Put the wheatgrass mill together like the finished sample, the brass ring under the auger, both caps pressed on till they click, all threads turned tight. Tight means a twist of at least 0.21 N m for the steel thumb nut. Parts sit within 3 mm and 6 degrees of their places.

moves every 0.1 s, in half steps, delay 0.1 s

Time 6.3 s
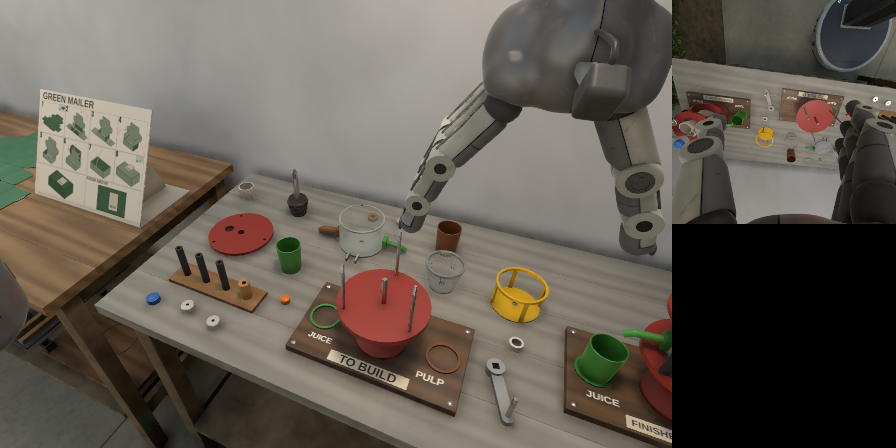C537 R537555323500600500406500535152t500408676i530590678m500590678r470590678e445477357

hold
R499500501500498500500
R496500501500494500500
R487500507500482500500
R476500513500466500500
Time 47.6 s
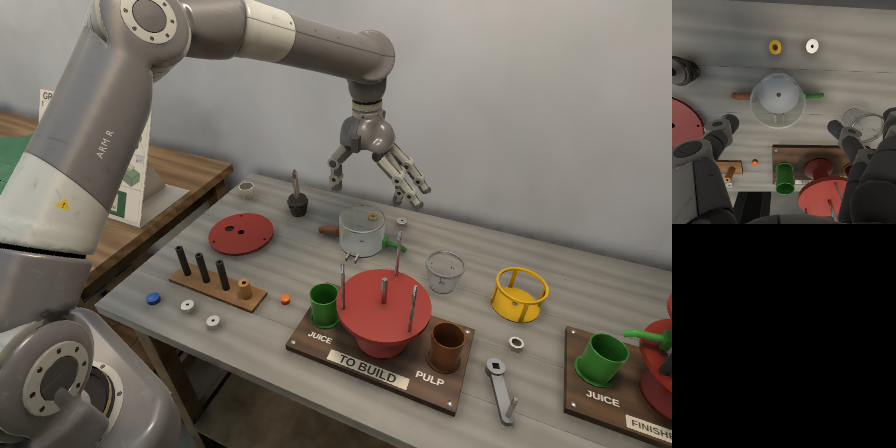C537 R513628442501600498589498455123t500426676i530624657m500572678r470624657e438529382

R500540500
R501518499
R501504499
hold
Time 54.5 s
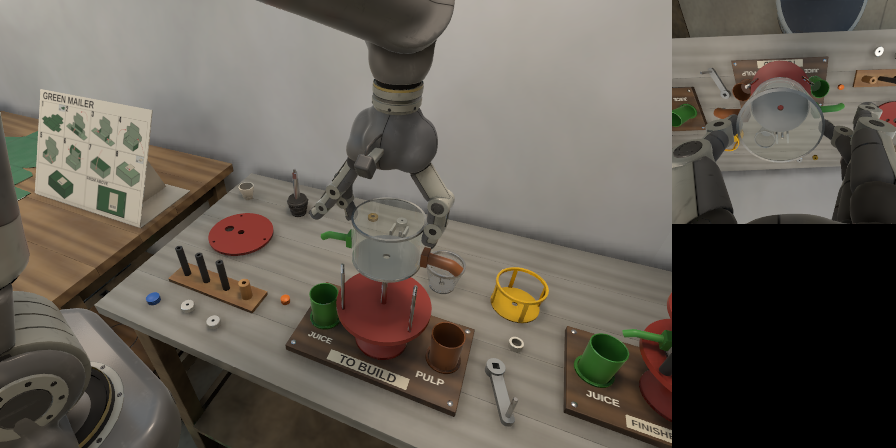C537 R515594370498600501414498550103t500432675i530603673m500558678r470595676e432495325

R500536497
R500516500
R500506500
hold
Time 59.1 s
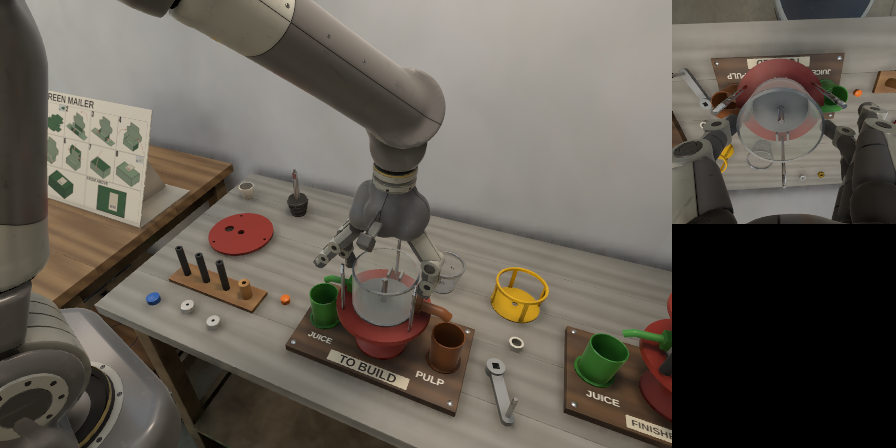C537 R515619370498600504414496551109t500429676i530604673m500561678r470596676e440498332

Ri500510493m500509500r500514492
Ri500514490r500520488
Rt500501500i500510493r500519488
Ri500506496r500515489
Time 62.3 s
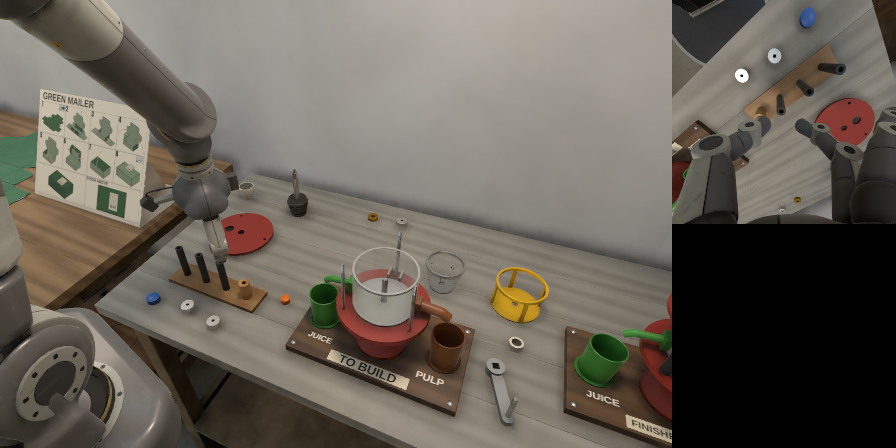C537 R435633405497600506458493591030t500470675i530623659m500524677r470623658e420495332

Rr500502498
Rt500499501
Ri500503497
hold
R499506499
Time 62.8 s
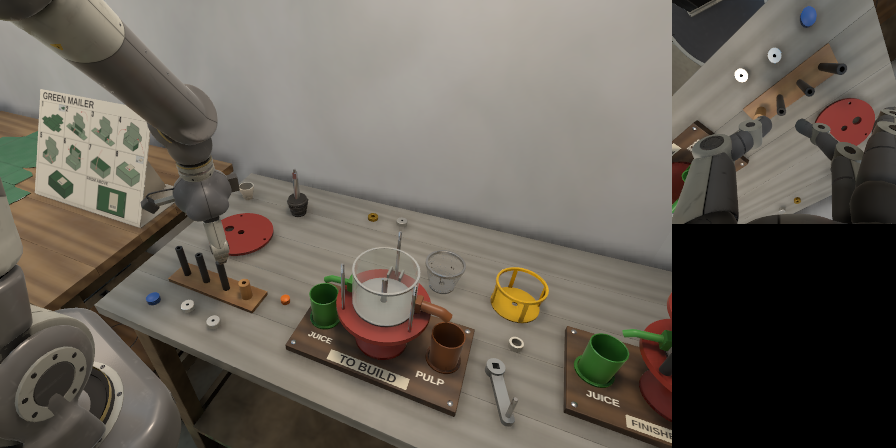C537 R435633405497600506458493591032t500471676i530622659m500526678r470624657e421495332

R497512497
R496524496
R496534496
R497540497
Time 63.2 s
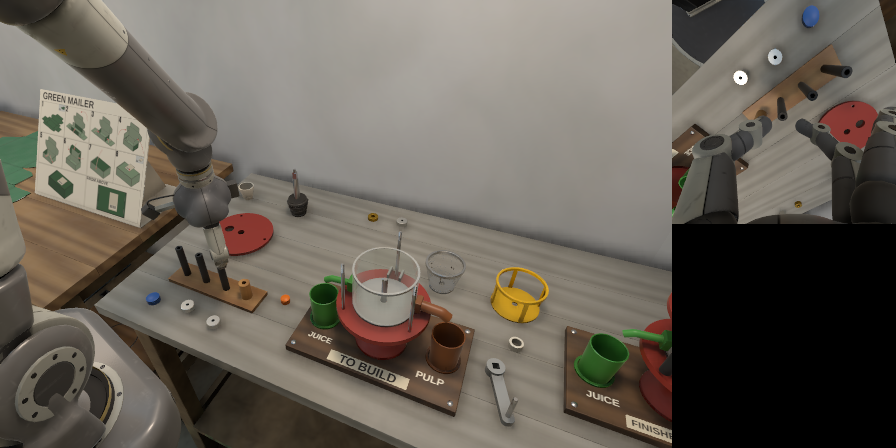C537 R435637405497600506458493591032t500471676i530622659m500526678r470624657e421495334

R499540499
R499528499
R499516499
R500506500i500504496
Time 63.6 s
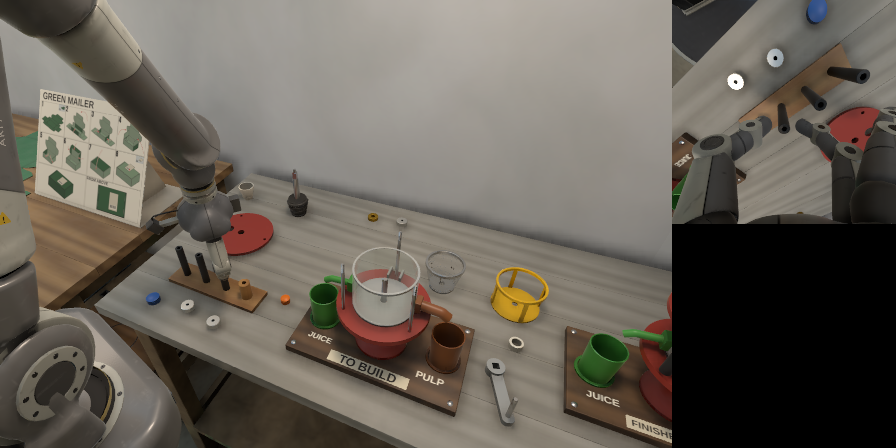C537 R434645404497600506458493591032t500471676i530622659m500526678r470624657e423498341

hold
hold
Rt500504500i500502498m500496500
hold
Rt500504500m500496500
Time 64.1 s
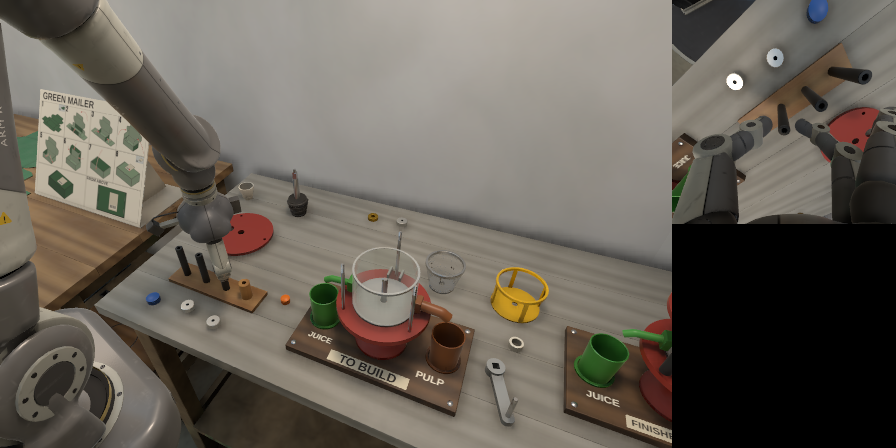C537 R434645404497600506458493591028t500473676i530622660m500525678r470624657e423498341

Rt500504500i500503497m500496500
Rt500504500m500496500
Rt500504500m500496500
Rt500504500m500496500
Rt500504500m500496500
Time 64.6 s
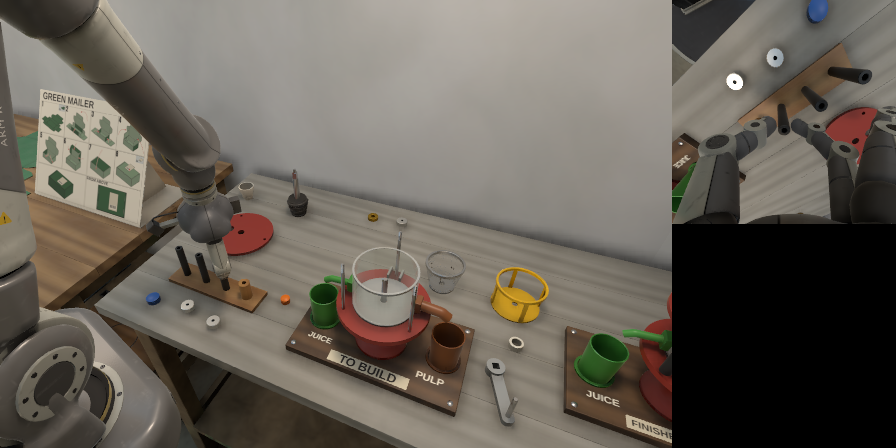C537 R434645404497600506458493591017t500479676i530620661m500519678r470624657e423498341

Rt500504500m500496500
Rt500501500m500499500
Rt500504498i500503498m500492497r500497502
Rt500509496i500499501m500484493r500493506
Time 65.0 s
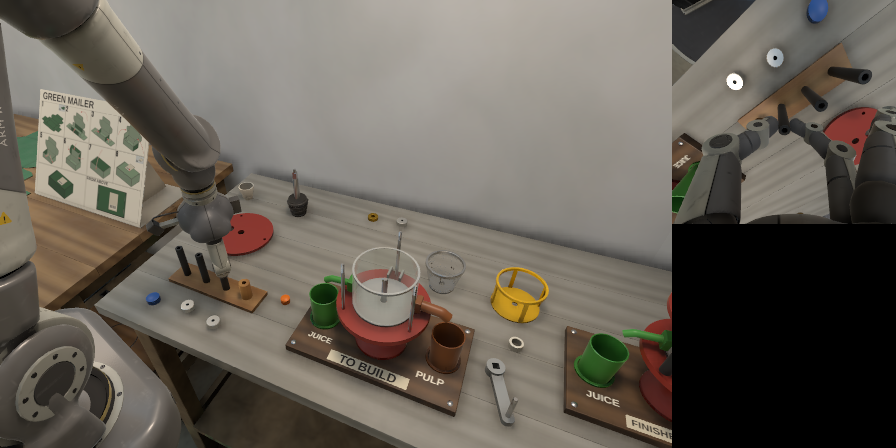C537 R434645404497600506458493591013t500481676i530620661m500517678r470624657e423498341

Rt500512495i500494505m500480491r500492506
Ri500492506m500482492r500492506
Rt500512495i500491507r500492506
Ri500493505r500492505
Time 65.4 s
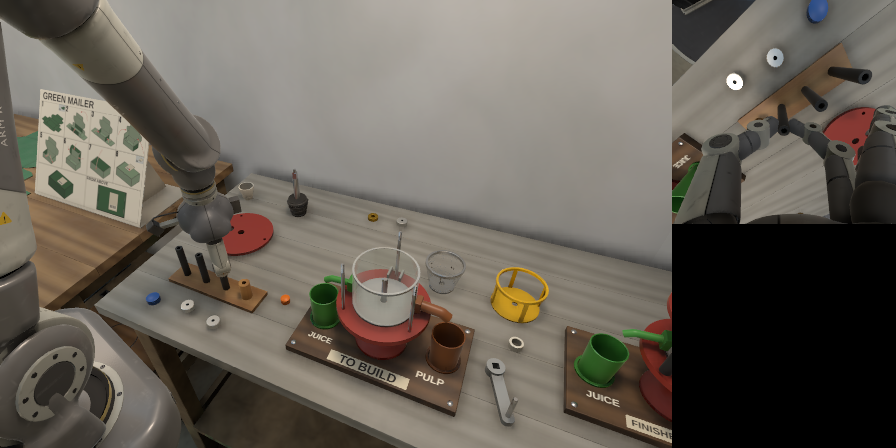C537 R434645404497600506458493591010t500482675i530616664m500515677r470616664e423498341

Ri500493505r500492505
Ri500496503r500492505
Ri500497502r500492505
R500496500i500499500r500492505
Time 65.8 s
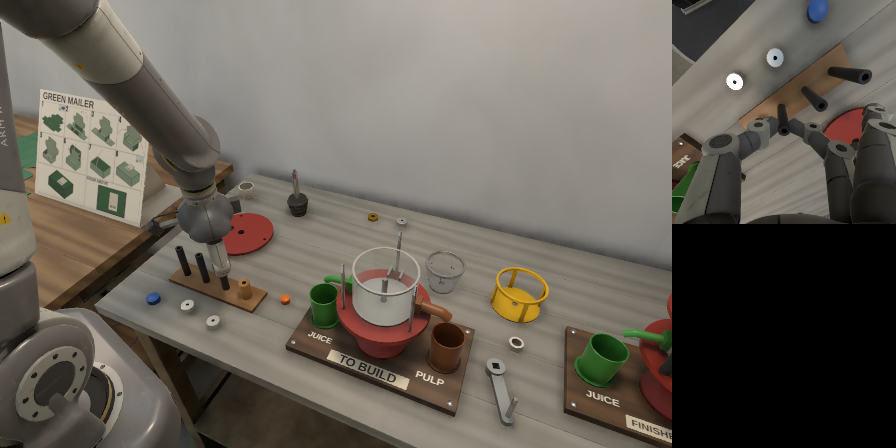C537 R434645404497600506458493591009t500482675i530608670m500515677r470607670e423498341

R500488500r500491504
R501468499
R504440499
R517416497500498500500
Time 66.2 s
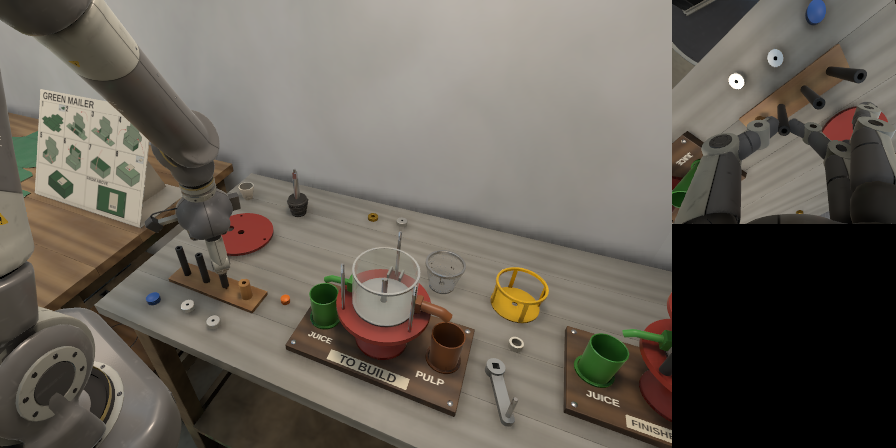C537 R434640404497600506458493590009t500482675i530602674m500515677r470595676e421496335

R537402491500492500500
R561400487499486501500
R582404483499482501500
R595410481499480499500
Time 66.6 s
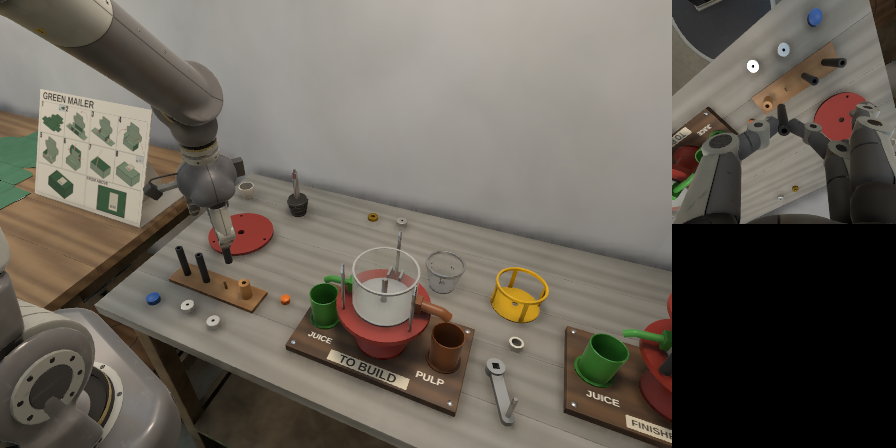C537 R442621403497600507453493588009t500482675i530601674m500515677r470595676e419493323

R599412480499478499500
R600414478497478500500
R602416480497478500500
R606424478499478499500
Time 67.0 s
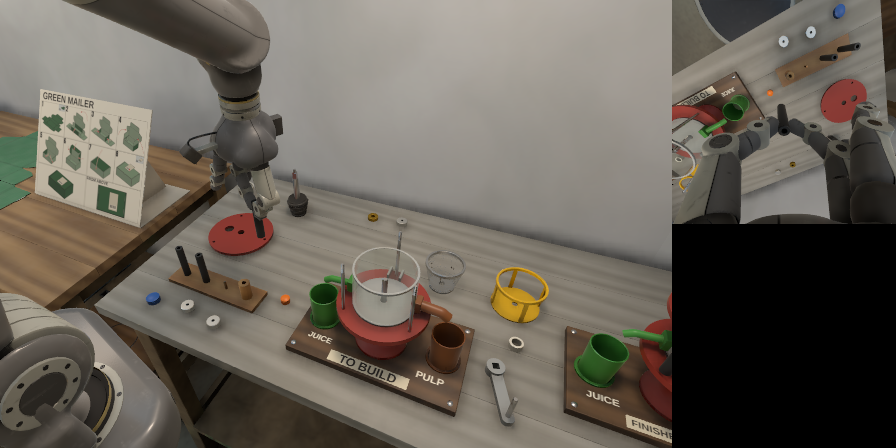C537 R463601398496600506439493579009t500482675i530601674m500515677r470595676e418492317

R613436477499476499500
R617456476497474500500
R623480476499474501500
R624496474500472500500
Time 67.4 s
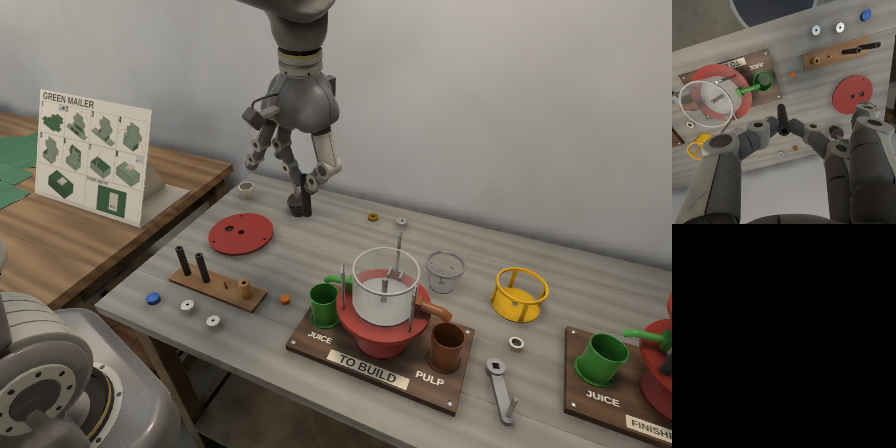C537 R490587393494600505424493565009t500482675i530601674m500515677r470595676e427494324

R622502474500472497500
R613502477500476497500e557522545
R596502480499480499500
R571502486499484499500
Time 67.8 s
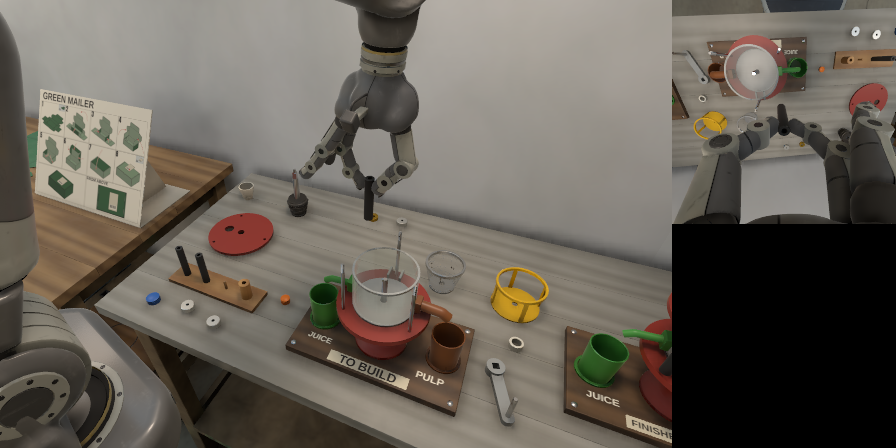C537 R513587388493600504414492550009t500482675i530601674m500515677r470595676e437497331

R542504489500490497500
R518508496
R503512500
R500512500
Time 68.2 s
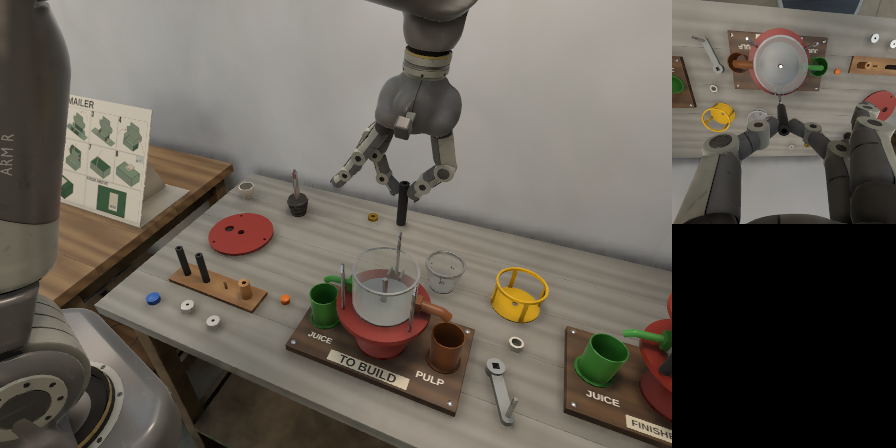C537 R524588386494600503410493543009t500482675i530601674m500515677r470595676e444500335

R500506500
hold
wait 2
R500500500
R500504500
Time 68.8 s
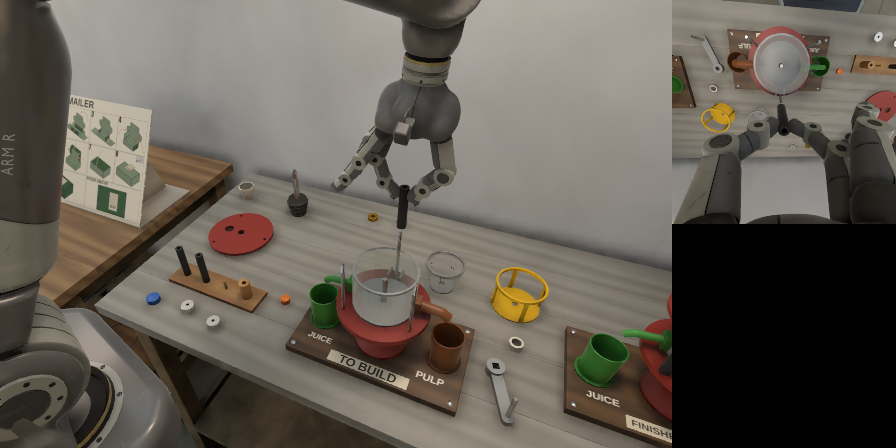C537 R524589386494600503410494543009t500482675i530601674m500515677r470595676e444500335

R500506500
R500506500
R499506501
R499506501
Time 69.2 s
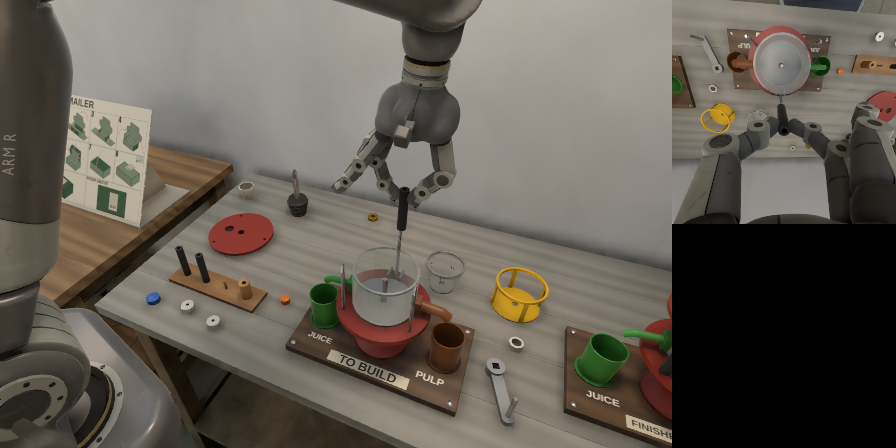C537 R524591386494600503410494543009t500482675i530601674m500515677r470595676e444501336

R500506500
R500508500
R500508500
R500508500
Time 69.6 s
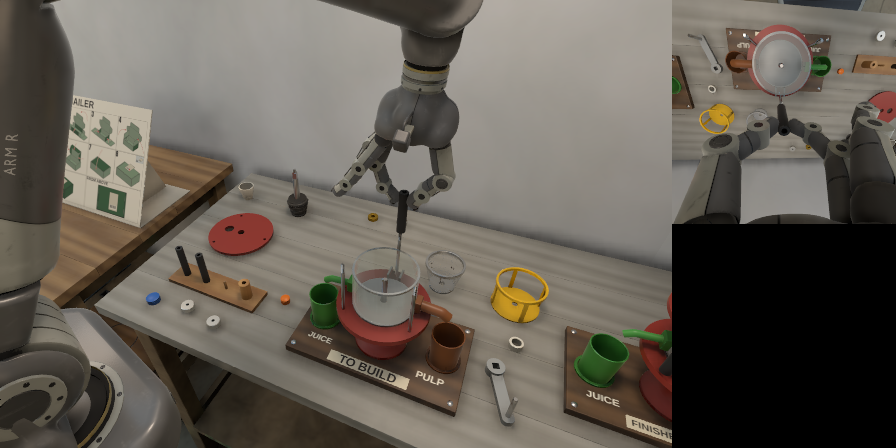C537 R523592386494600503410494543009t500482675i530601674m500515677r470595676e444501336

R500508500
hold
hold
hold
R500504500
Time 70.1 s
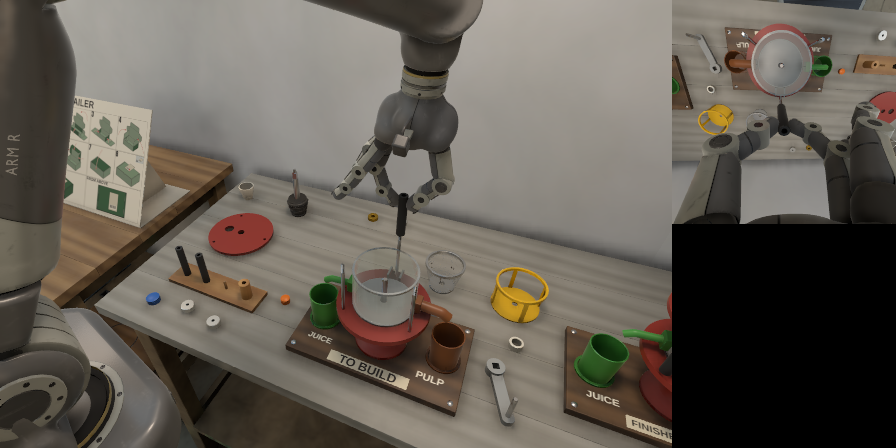C537 R523594386494600503410494543009t500482675i530601674m500515677r470595676e444501336

R500512500
R500524500
R500534500
R499540499
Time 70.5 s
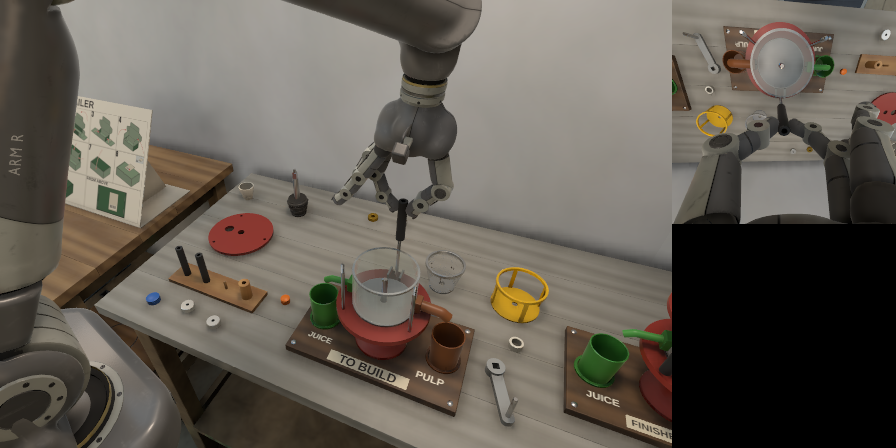C537 R524597386494600503410494543009t500482675i530601674m500515677r470595676e445501337

R500540500
R501540499
R500542500
R500540500
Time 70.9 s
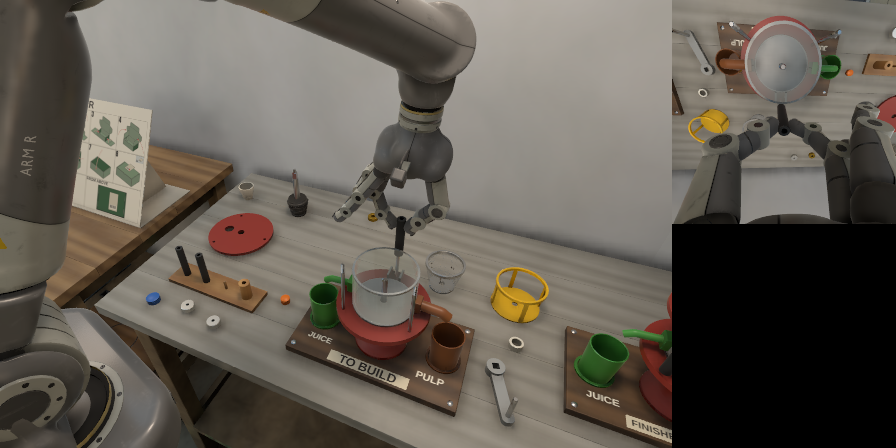C537 R524608386494600503410493543009t500482675i530601674m500515677r470595676e447503339

R499540499
R500540500
R500538500
R500526500
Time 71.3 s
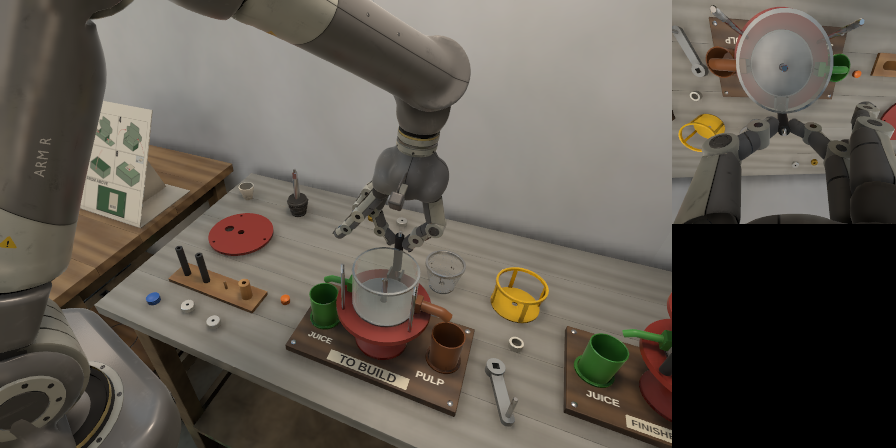C537 R523616386494600503410493543009t500482675i530601674m500515677r470595676e449504340

R500514500t500509497i500505497m500486495
Rt500503499i500502499m500495498
R500502500t500499500i500501500m500501500
Rt500498500i500499500m500502500
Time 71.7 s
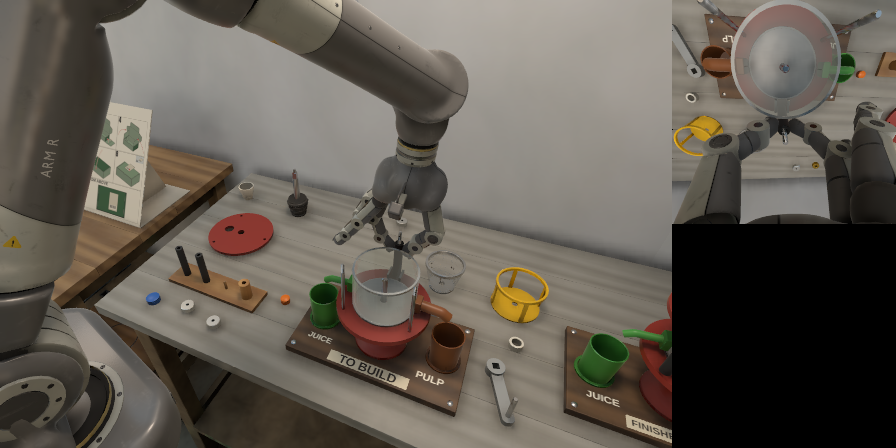C537 R524619386494600503410494543011t500481675i530603674m500516677r470595676e450505341

Rt500497500m500503500
Rt500496500i500498501m500503500
Rt500494500i500510494m500506500r500513493
Ri500516489r500520489
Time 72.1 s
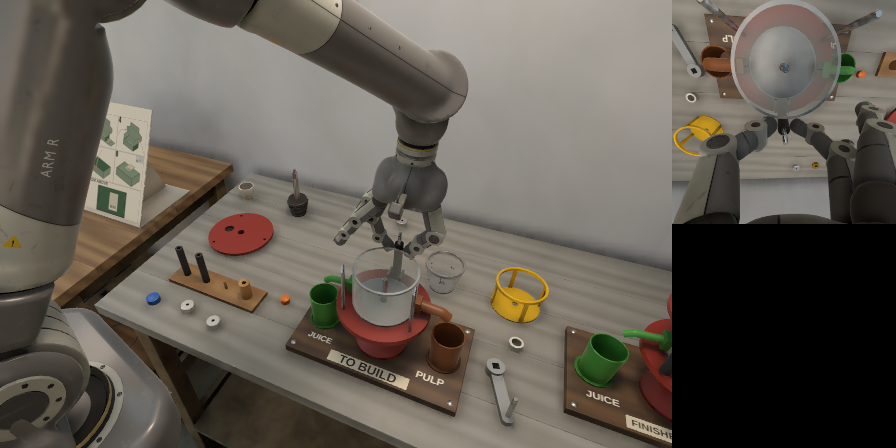C537 R524619386494600503410494543018t500478675i530601674m500519678r470595675e450505341

Ri500517488m500504500
Ri500514489r500516489
Ri500509492r500511492
Rt500499501i500506495r500509493
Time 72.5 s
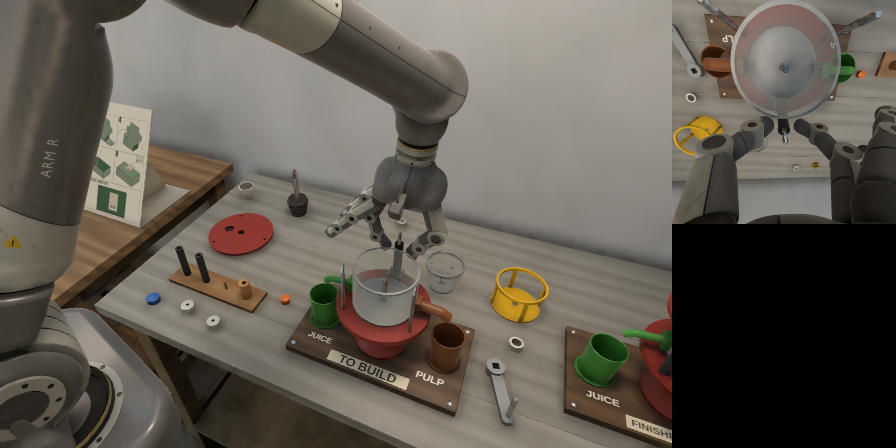C537 R523619386494600503410494543027t500474675i530621660m500524678r470620661e450505341

hold
hold
R500490500
R500476500
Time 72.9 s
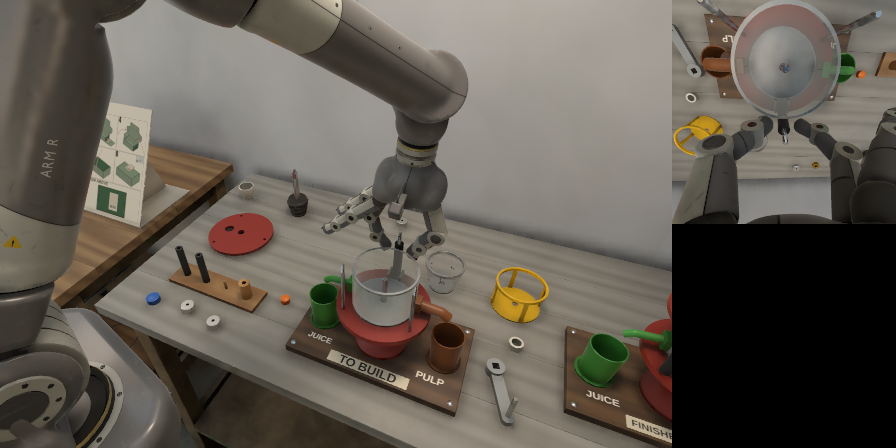C537 R523618386494600503410494543028t500473676i530625657m500524678r470625657e450505341

R501450499
R506434500501502501500t500496500m500505501
R521442501500508500500t500488500m500513501
R544462504501516499500t500480499m500521500
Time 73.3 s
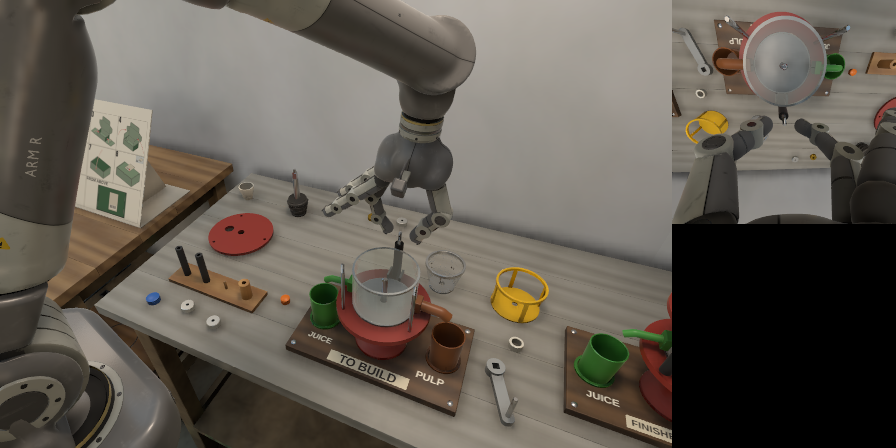C537 R525607386494600504410493544032t500471676i530625657m500526678r470625657e448503339

R576482508503526497500t500475500m500525500e535526527
R603496510501534496500t500472500m500527500
R619508511501540496500t500475500m500523500
R626518510503544494500
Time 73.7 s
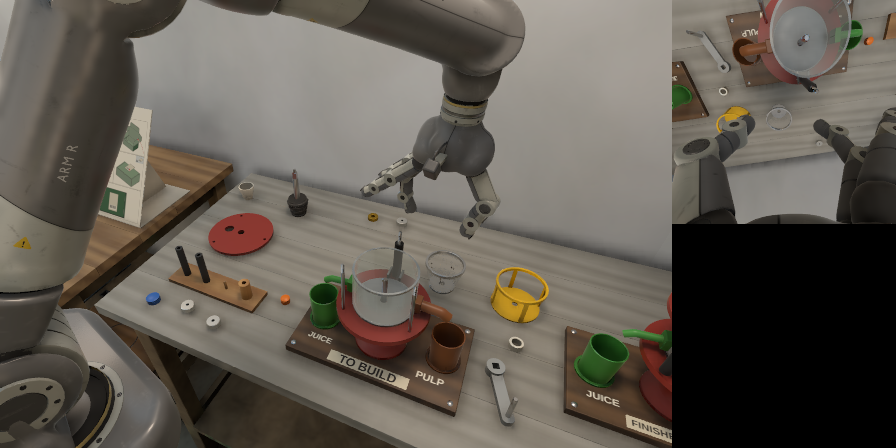C537 R546604388498600505425495565097t500440677i530625657m500560679r470625657e460512346

R626536510503544492500
R623556512503542492500
R615574512503538492500
R606586510501536490500
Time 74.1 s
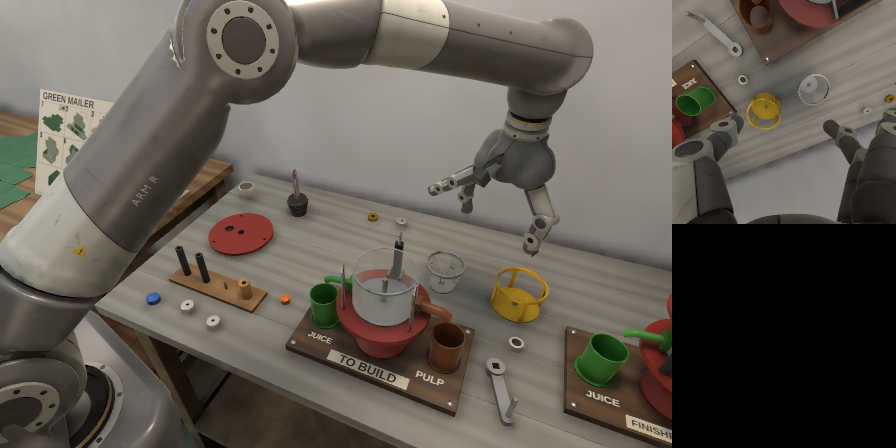C537 R573615391504600506449497586111t500432676i530625657m500566678r470625657e479531353

R583592507500528492500
R559592505501520493500
R534580503501512496500
R513562501
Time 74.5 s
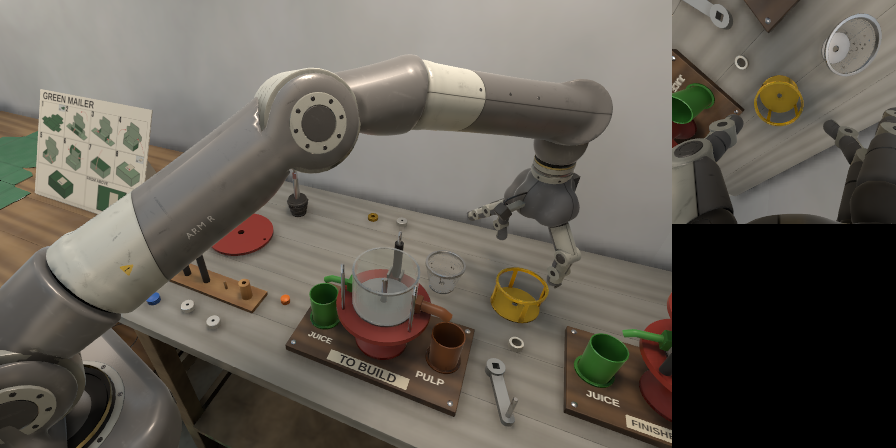C537 R587634392507600505464498593111t500431676i530625657m500566678r470625657e489549355

R501540501
R500520500
R500504500
R500500500501500499500
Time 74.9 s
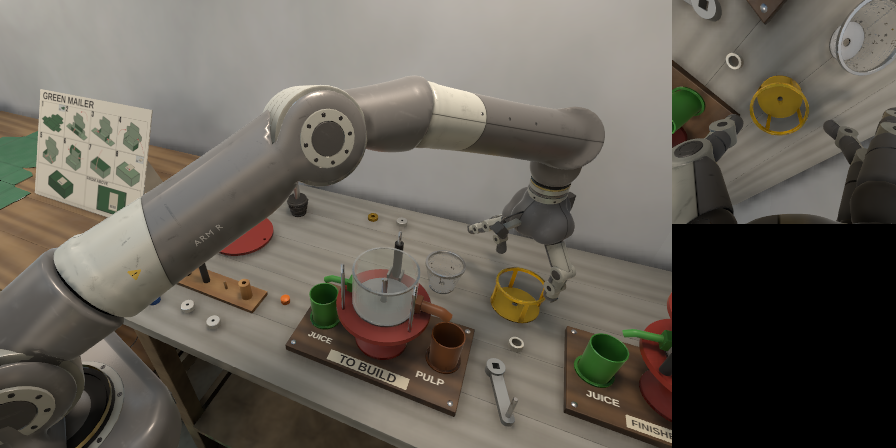C537 R587640392508600505464498593111t500431676i530625657m500566678r470625657e490551356

hold
hold
R499502499500502500500
R500506497500508500500
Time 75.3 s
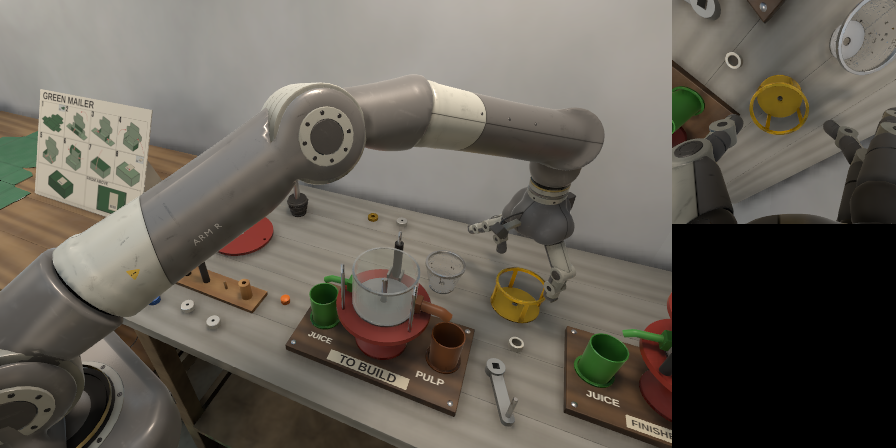C537 R587640392509599506464498593111t500431676i530625657m500566678r470625657e490550356

R501510496500514500500
R504514496500518500500
R503510497500516500500
R501506499500510500500
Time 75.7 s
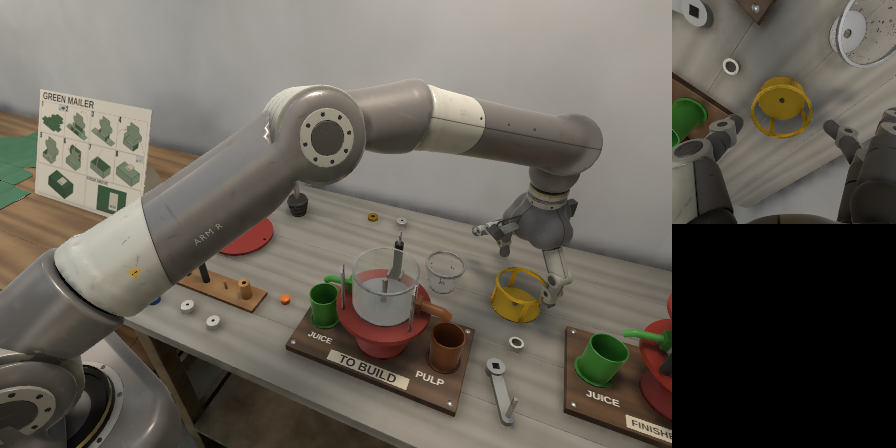C537 R587642391509599504476498597111t500431676i530625657m500566678r470625657e490551356

R499508499
R500514500
R500522500
R500530500e500512508
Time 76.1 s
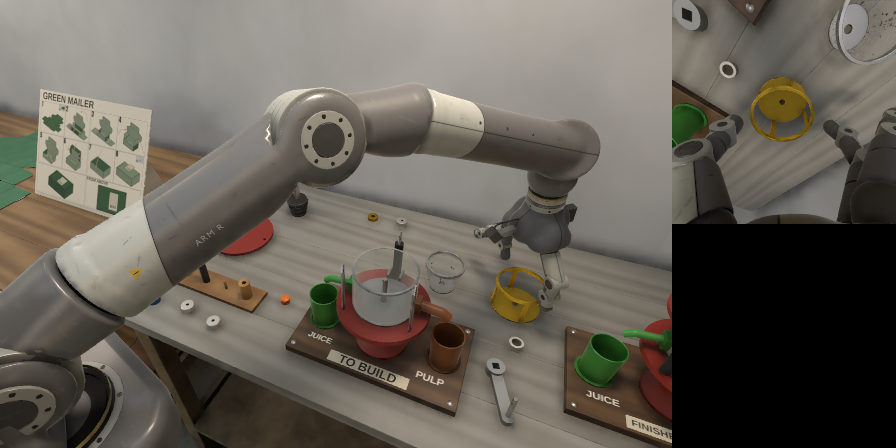C537 R587645391509599504477498597111t500431676i530625657m500566678r470625657e490553357

R500526500
R500516500
hold
hold
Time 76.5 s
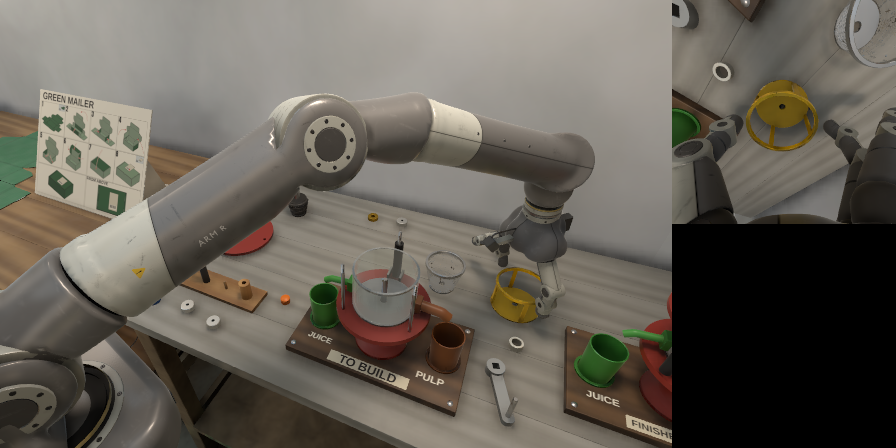C537 R587649391509599504477498597112t500431676i530625657m500566678r470625657e491554358

hold
Rt500507500m500496500
hold
Rm500496500
Rt500502500m500496500
Rm500496500
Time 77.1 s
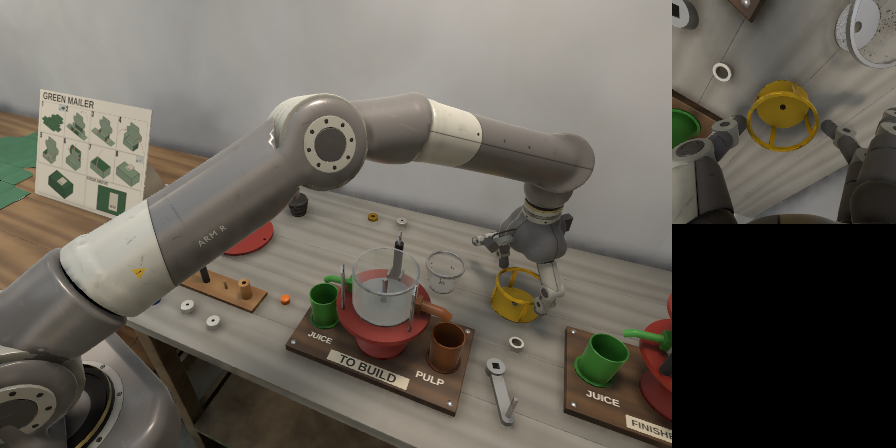C537 R587649391509599504477498597101t500437676i530625657m500561678r470625657e491554358

Rt500501500m500496500
Rt500503500m500496500
Rt500504500m500496500
Rm500496500
Rt500501500m500498500
Rt500504500i500498502m500491500r500498502
Rt500508500i500494505m500485499r500494505
Rt500510500i500491508m500484499r500490508
Rt500512500i500492507m500484499
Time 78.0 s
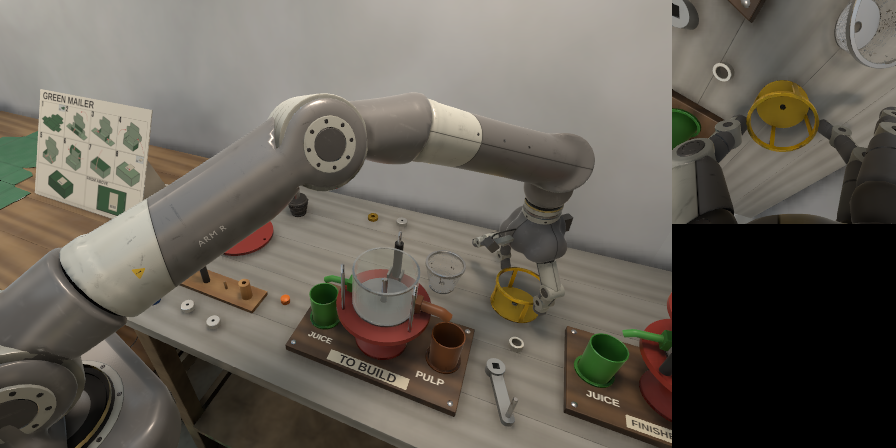C537 R587649391509599504477498597093t500439676i530621661m500555678r470621661e490554358

Ri500492506m500484499r500492506
Ri500492506r500492505
Rr500492505
R500496500r500492505
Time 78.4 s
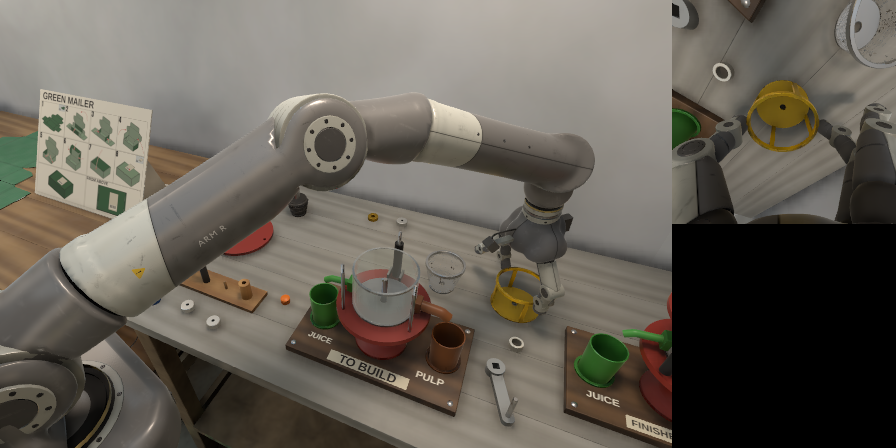C537 R587649391509599504477498597092t500440676i530609670m500555678r470609669e490554358

R500488500i500499500r500492505
R500466500r500492505
R497436500
R489412497500504500500i500495503
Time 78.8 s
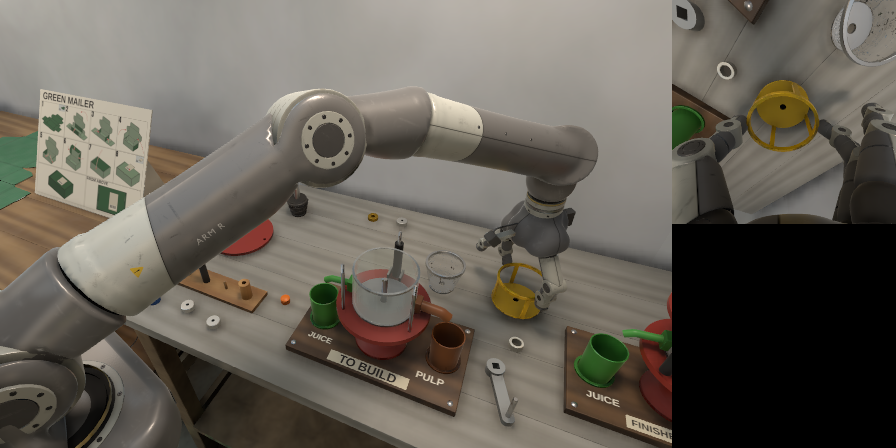C537 R587642391509599504477498597092t500440676i530607670m500555678r470600675e489551357

R473400493500512500500i500493504r500499500
R452396486500522500500
R429398480499532501500
R412404475499538501500i500497501r500497501e409404503
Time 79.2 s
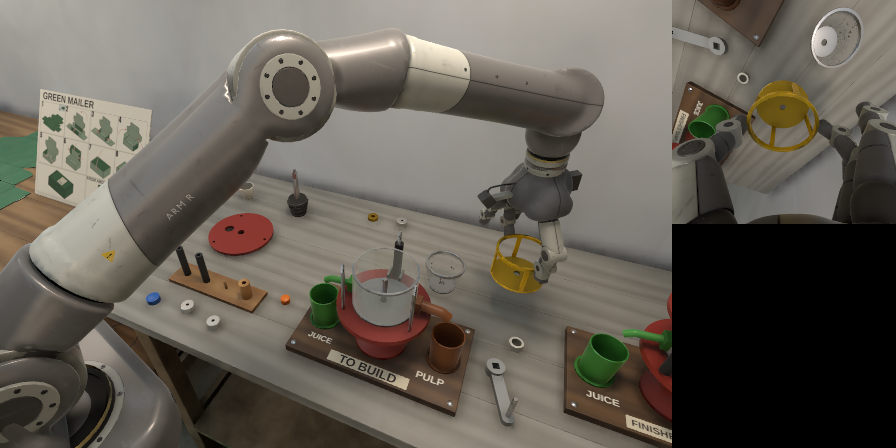C537 R580623388510599504489497599092t500440676i530601674m500555678r470598675e482538356

R404410472499542501500
R401412472499544501500i500497501r500497501
R401412472499544501500i500496501r500498501
R398420469497546503500
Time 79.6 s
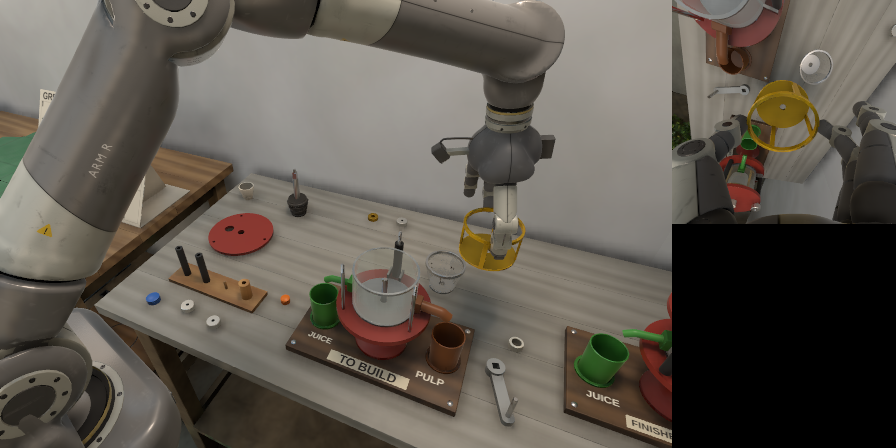C537 R556600382512599500525497597092t500440676i530596675m500555678r470595676e455513353

R392430469499548504500
R387448466499550504500
R383472465497552503500
R391494468497548503500
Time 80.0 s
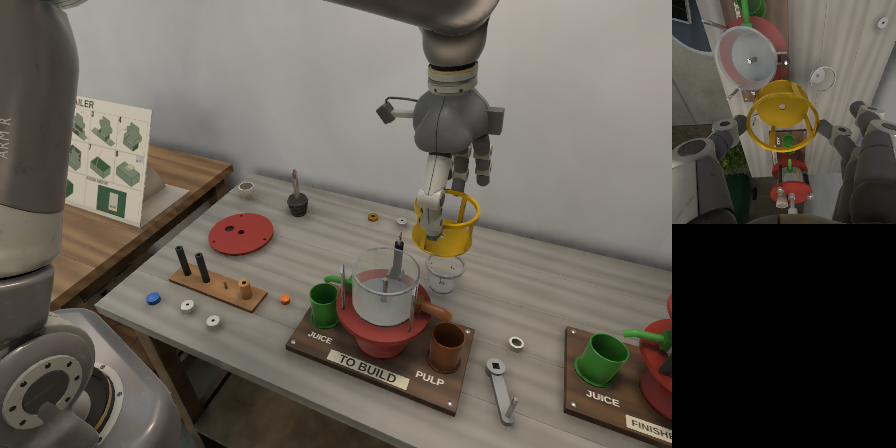C537 R532589374510599496559497581092t500440676i530594676m500555678r470595676e435500342

R407510475499542501500
R433526479499532501500
R462540487497518503500
R483542497497508503500
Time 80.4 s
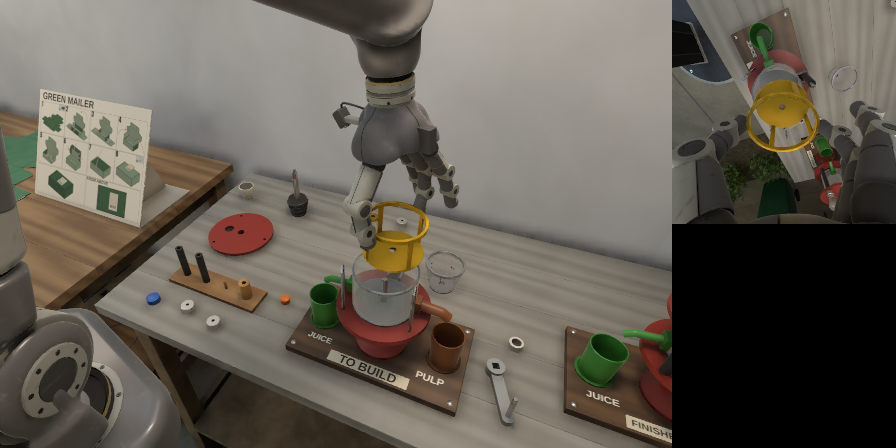C537 R517593370509599494576497565092t500440676i530594676m500555678r470595676e427496332

R494530500
R499514499
hold
R500502500
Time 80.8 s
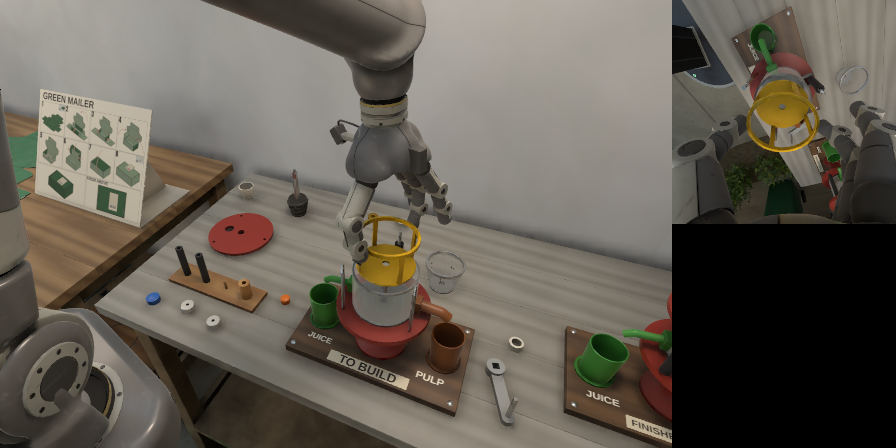C537 R516598370508599493577498564092t500440676i530594676m500555678r470595676e427496333

hold
hold
R500500500
R500504500501500499500
R500506500500500497500
